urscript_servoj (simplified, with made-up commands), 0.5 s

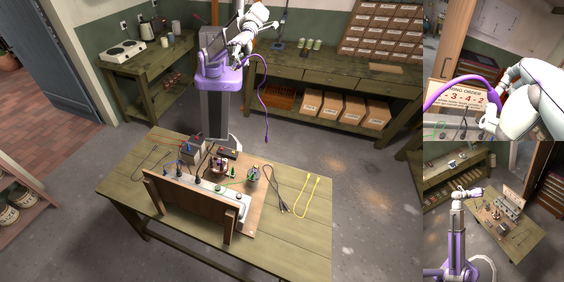R joints -29 125 120 -46 -80 61, 664 184 1422, 49 0 -87, 69 -61 39, 0, tips 19 35 104, 19 60 104, 7 32 70, -8 29 64, -17 31 57. Torso joints 706. Base. Camera 1377 167 1762, -69 -10 -72, -12 99 -2
servoj([-0.5067, 2.1805, 0.120, -0.8100, -1.3991, 1.0731])
rq_move(255)
set_thumb([0.019, 0.035, 0.104])
set_index([0.019, 0.060, 0.104])
set_middle([0.007, 0.032, 0.070])
set_ring([-0.008, 0.029, 0.064])
set_little([-0.017, 0.031, 0.057])
set_torso([0.706])
set_base([0.000, 0.000, 0.0000])

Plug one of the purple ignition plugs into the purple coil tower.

servoj([-0.5696, 2.0838, 0.175, -0.6834, -1.3456, 1.3432])
set_thumb([0.020, 0.046, 0.097])
set_index([0.021, 0.047, 0.097])
set_ring([-0.008, 0.029, 0.063])
